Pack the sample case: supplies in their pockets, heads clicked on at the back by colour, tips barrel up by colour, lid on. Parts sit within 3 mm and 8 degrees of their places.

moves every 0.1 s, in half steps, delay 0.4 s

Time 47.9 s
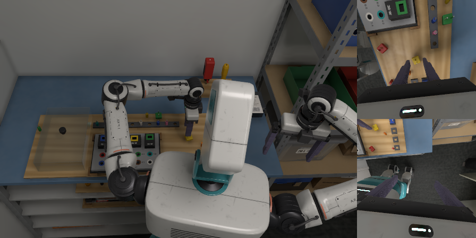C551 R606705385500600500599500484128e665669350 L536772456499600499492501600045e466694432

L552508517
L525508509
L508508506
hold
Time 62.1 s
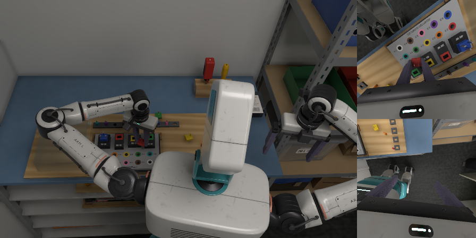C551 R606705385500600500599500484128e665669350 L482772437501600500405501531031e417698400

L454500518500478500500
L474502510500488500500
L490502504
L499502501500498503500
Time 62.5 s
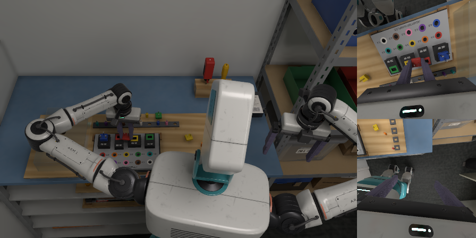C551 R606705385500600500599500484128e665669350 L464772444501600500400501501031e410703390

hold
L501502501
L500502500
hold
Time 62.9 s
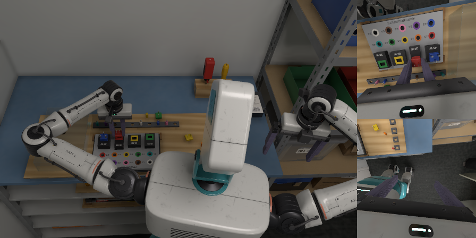C551 R606705385500600500599500484128e665669350 L458772446501600500400501492031e410703389

hold
hold
L500504500
L500508500
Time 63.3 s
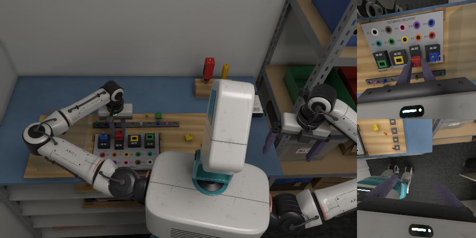C551 R606705385500600500599500484128e665669350 L459773446500600500400500492031e410703389

L500512500
L500514500
L500514500
L500518500
L499522499
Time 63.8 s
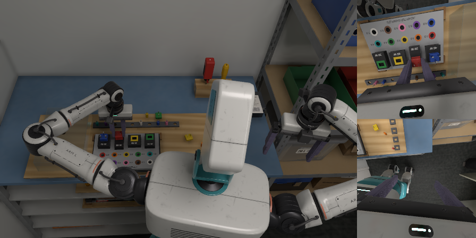C551 R606705385500600500599500484128e665669350 L459774446500600500400500492031e410704389

L499524499
L499522499
hold
L499516499
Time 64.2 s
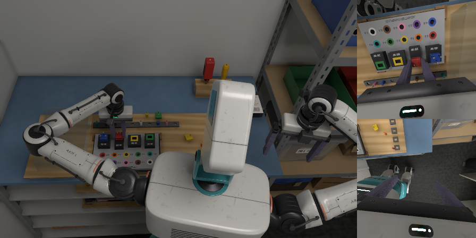C551 R607705385500600500599500484128e665669350 L459776446500600500400500492031e410704389

L499510499499500499500
L499506499
L499504499
hold
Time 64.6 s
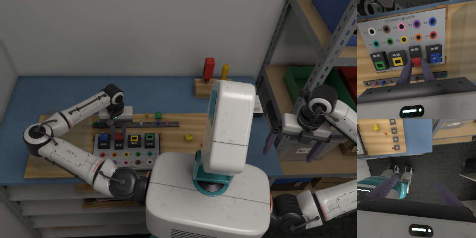C551 R607705385500600500599500484128e665669350 L459776446500600500400500492031e410704389

hold
L499496499
L499490499
L501490501
hold
L500498500
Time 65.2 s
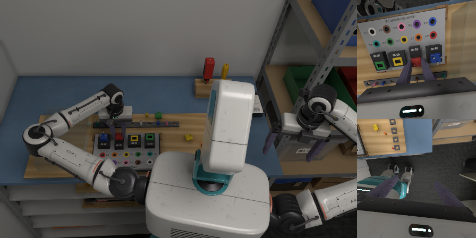C551 R607705385500600500599500484128e665669350 L459776446500600500400500492031e410704389

hold
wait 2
L500504500
L500508500
L500508500
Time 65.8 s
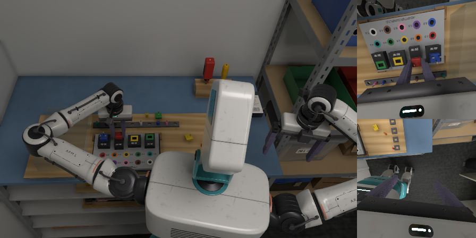C551 R606705385500600500599500484128e665669350 L459775446500600500400500492031e410704389

L500504500500500500510
L500502500500500500509
hold
hold
hold
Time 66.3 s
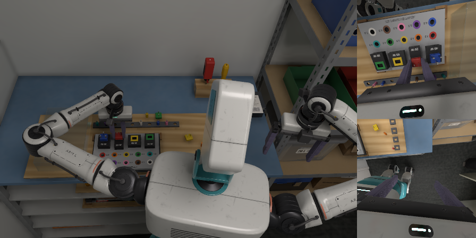C551 R606705385500600500599500484128e665669350 L459776446500600500400500492031e410704389

hold
L500494500
L503468500
L510444502e505478506
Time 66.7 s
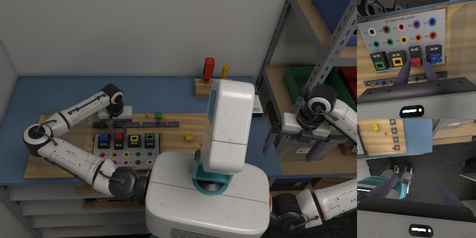C551 R606705385500600500599500484128e665669350 L459776446500600500400500492041e410704389

L537444504500496500500
L562458508500494500506
L586476510499492501500
L601492512499490501500
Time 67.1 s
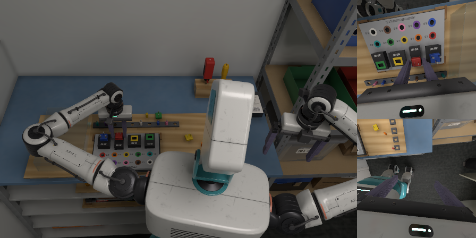C551 R606705385500600500599500484128e665669350 L459773446500600500400500492040e410704389

L608504514500488500500
L607512512500488497500e566476567
L607516512500490497500e571478565
L607518512501490499500e577486562
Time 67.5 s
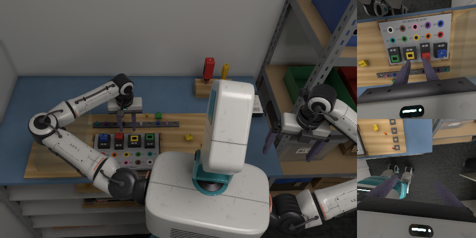C551 R606705385500600500599500484128e665669350 L471764447500600500401500488046e415697398

L608522514501490499500e586492560
L608524514501490499500e589498554
L606522513501488499500e590502547
L603522513500490497500e588506538
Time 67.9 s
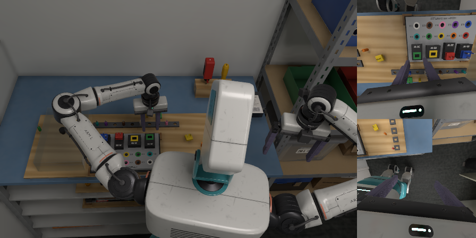C551 R606705385500600500599500484128e665669350 L498766451499600499402499478046e435691417

L589522513500492497500
L569522509501492499500
L541520506
L517516503
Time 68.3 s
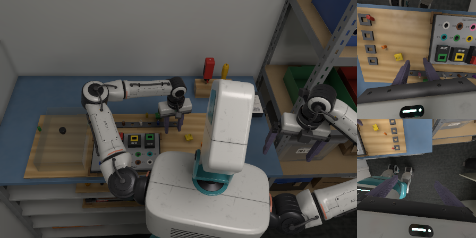C551 R606705385500600500599500484128e665669350 L522771453499600499405499470046e456691428

L504510502
L501504501501500499500
L500502500
hold
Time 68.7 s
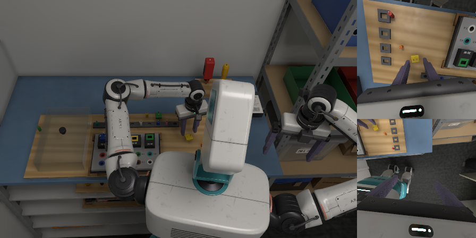C551 R607705385500600500599500484128e665669350 L535776455499600499406499466046e466693432

L499500501
hold
L500502500
L500512500
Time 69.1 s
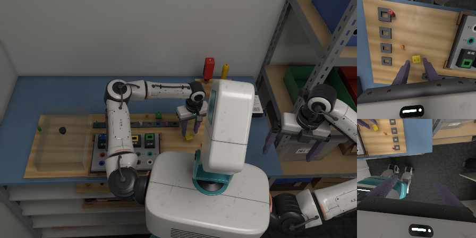C551 R606705385500600500599500484128e665669350 L535777455500600500406500466046e466694432

L500526500
L500534500
L500536500
L501526501
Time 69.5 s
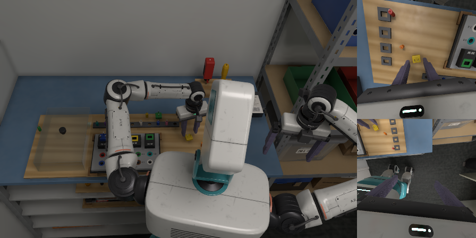C551 R606705385500600500599500484128e665669350 L535777455500600500406500466046e466694432

L500514500
hold
hold
L500500500
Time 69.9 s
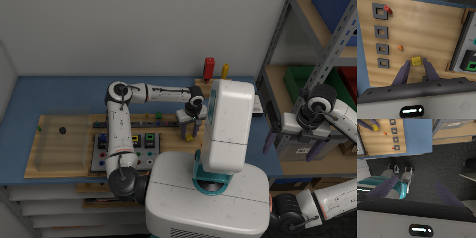C551 R606705385500600500599500484128e665669350 L535784455500600500406500466046e466697432

L500500500500500500460
L500500500500500500460
L500500500500500500460
L500500500500500500467
hold
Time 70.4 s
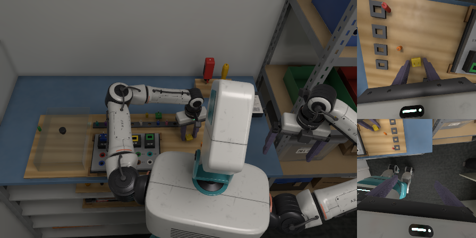C551 R606705385500600500599500484128e665669350 L535786455500600500406500466046e466698433

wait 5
L490470498500502500500e489478494
L475442496500504500500e472464488
L445446491500506500500e444474481
L418464486500510500500e423484473
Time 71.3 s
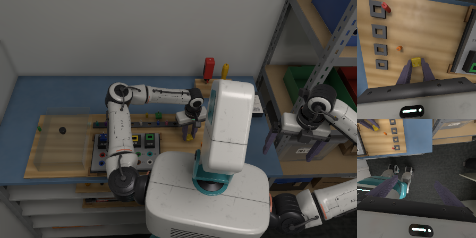C551 R606705385500600500599500484128e665669350 L535786455500600500406500466031e466698433

L403476484497512500500e409492464
L399484482497514500500e408498457
L396490482499514501500e410502450
L394492484500512503500e417506446
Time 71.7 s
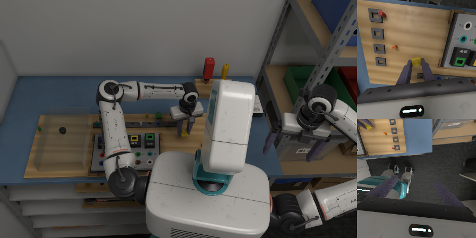C551 R607705385500600500599500484128e665669350 L526776454500600501405501470031e459693430

L396496482500512503500e420512441
L397498484499514501500e423518435
L403500484499512501500e436518437
L414500484499510501500
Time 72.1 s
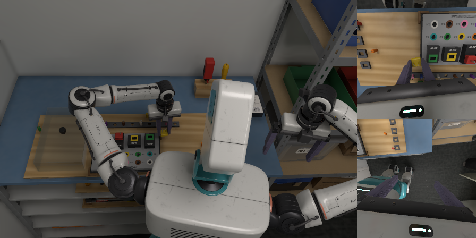C551 R606705385500600500599500484128e665669350 L501772450501600500402501481031e434693417

L441500490500508503500
L466500496
L486500500499502501500
L496502501
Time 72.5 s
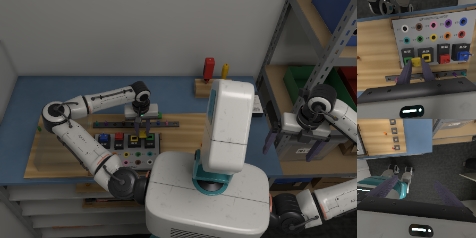C551 R606705385500600500599500484128e665669350 L480772446501600500400501490031e418697402

hold
L500502500
hold
hold
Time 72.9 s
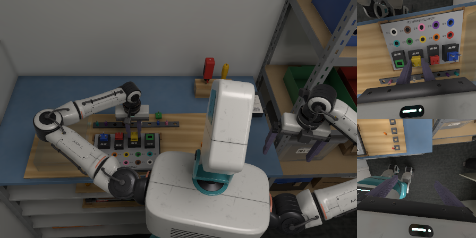C551 R607705385500600500599500484128e665669350 L475772445500600500400500492031e416698399

hold
L500504500
L501508499
L501510499
L500514500
L500516500
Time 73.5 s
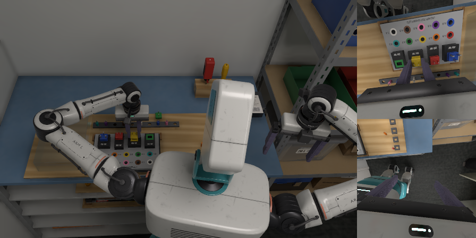C551 R606705385500600500599500484128e665669350 L475772445500600500400500492031e416699399

L499518499
L499524499500500500500
L499528499
L497532500
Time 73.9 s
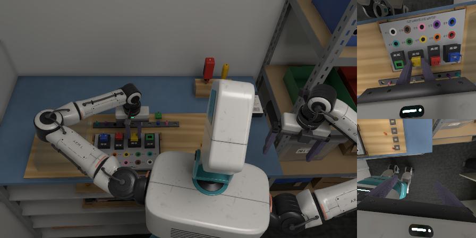C551 R606705385500600500599500484128e665669350 L475774445500600500400500492031e416699400

hold
L499526499
L499510499
L500506500
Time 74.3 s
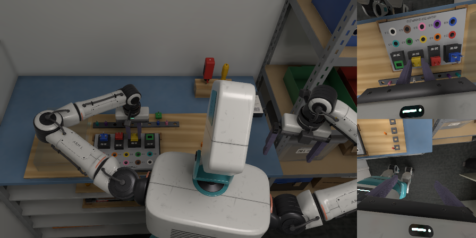C551 R607705385500600500599500484128e665669350 L475775445501600501400501492031e416699399

L500504500
L500502500
hold
hold
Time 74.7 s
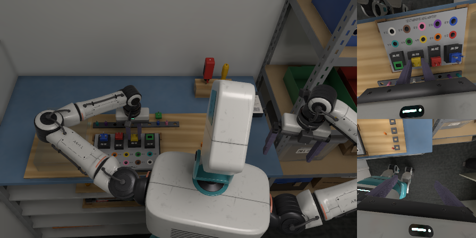C551 R607705385500600500599500484128e665669350 L475776445500600500400500492031e416700400

L500496500
L500490500
L500490500
L500494500
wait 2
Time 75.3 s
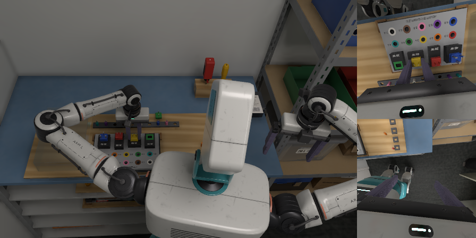C551 R606705385500600500599500484128e665669350 L475775445500600500400500492031e416700400

hold
L500504500
L500510500
L500508500
L500504500500500500510
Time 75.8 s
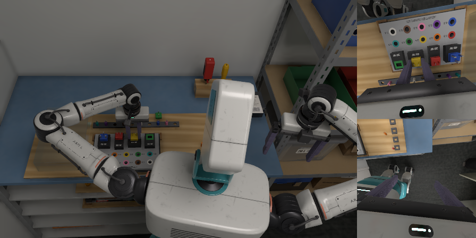C551 R606705385500600500599500484128e665669350 L475774445500600500400500492031e416700399

L500502500500500500509
hold
hold
L500496500
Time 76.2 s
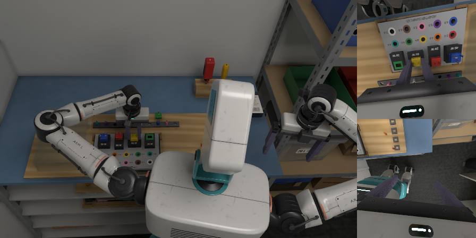C551 R606705385500600500599500484128e665669350 L475776445500600500400500492031e416700400

L501468501
L504442507500500500504
L516446526e518472519
L530462546e537466539
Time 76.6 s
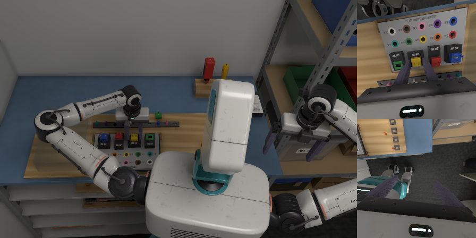C551 R606705385500600500599500484128e665669350 L475776445500600500400500492040e416700400

L540482564500498500500
L547500577
L550514580500498500500
L551522581500498500500
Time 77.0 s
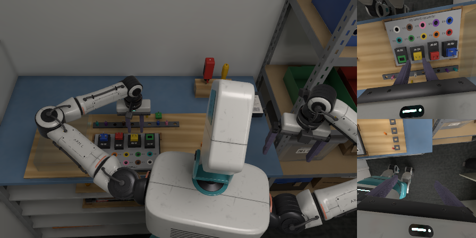C551 R606705385500600500599500484128e665669350 L478766449500600500400500492040e418697401

L551528581503496500500
L548530578e573508549
L542530568503498500500
L531530553
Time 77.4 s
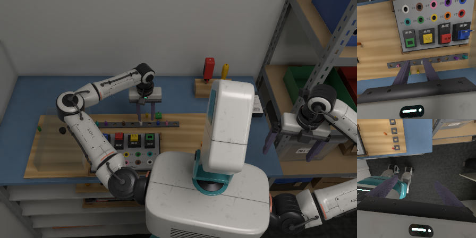C551 R606705385500600500599500484128e665669350 L488766466500600499400500491044e431693414

L517528533
L507524516
L501516504
hold
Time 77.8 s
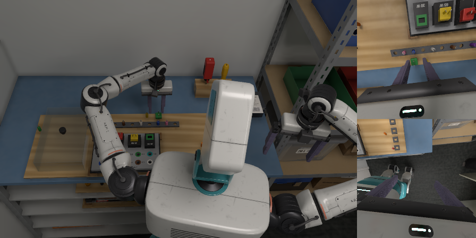C551 R607705385500600500599500484128e665669350 L498772482500600499401500489044e447695426

L500502500
hold
hold
L500514500500498500500
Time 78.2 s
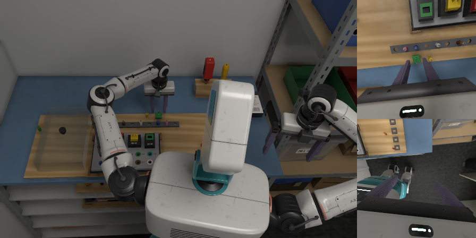C551 R606705385500600500599500484128e665669350 L499777485500600500401500489044e452698428

L500526500
L500536500
L501536501
L500526500
L499514501500498500500
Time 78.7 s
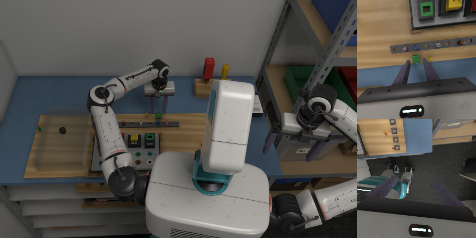C551 R606705385500600500599500484128e665669350 L500778485500600500401500488044e451699428

hold
hold
L501500499500500500460
L500500500500500500460
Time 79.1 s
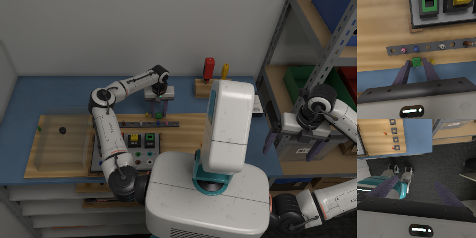C551 R606705385500600500599500484128e665670350 L500785485500600500401500488044e452702429

L500500500500500500460
hold
L500500500500500500465
hold
hold
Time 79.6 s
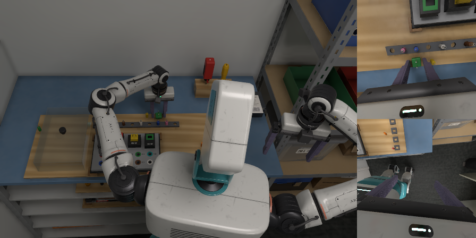C551 R606705385500600500599500484128e665670350 L499786485500600500401500487044e452703429

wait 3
L500480497500502500500e499486499
L499460493500508500500e496472496
L496450481500524500500e481474488
L493450466500542500500e472476485
L490460454500556500500
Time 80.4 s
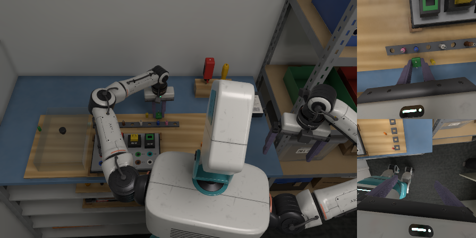C551 R606705385500600500599500484128e665669350 L500785485500600500401500487029e452702429

L488474446497566500500
L488484443497572500500
L488490443499572501500
L488494443499572501500e463496475
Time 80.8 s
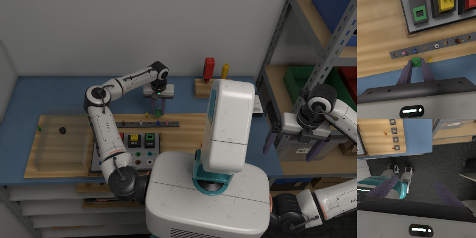C551 R606705385500600500599500484128e665669350 L499776481500600501400500505029e448697426

L488496443500572500500e465496475
L488500443499570499500e464500473
L488502443497570500500
L488502446499568501500
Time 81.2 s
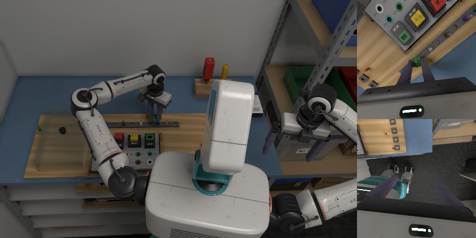C551 R606705385500600500599500484128e665670350 L496771468500600500417500556029e438696421

L490502452499560501500
L493502466500542500500
L496502481500522500500
L499502493499510501500
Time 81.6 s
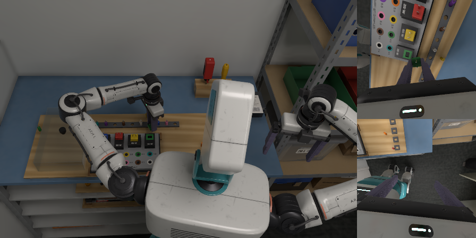C551 R606705385500600500599500484128e665669350 L493771456501600500459500591029e430696415

L499504499
L500504500
L500504500
hold
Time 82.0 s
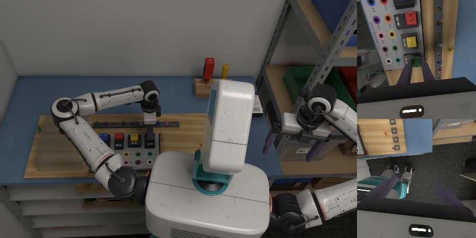C551 R606705385500600500599500484128e665669350 L492772448500600501491499600029e426697411

hold
hold
L500502500
L501506499
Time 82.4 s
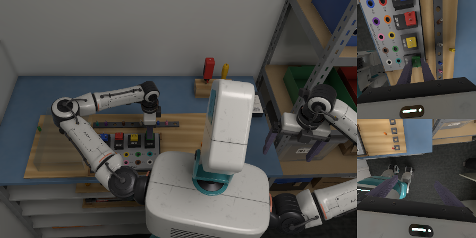C551 R606705385500600500599500484128e665669350 L492772448500600500492500600029e426698412

L501512499
L500514500
L500514500
L500516500
L499522501
